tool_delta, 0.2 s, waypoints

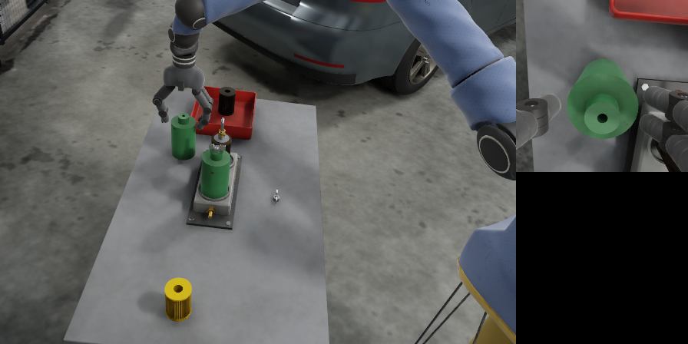R -133 802 1144, -1 100 0, 100 1 -4, 80, tips 0 -53 177, 15 50 178, -15 50 178. Base. Camera 928, 7 65 76, 99 -10 0

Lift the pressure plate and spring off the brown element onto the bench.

R497503454500500500501t500500500i500500500m500500500 B500500500
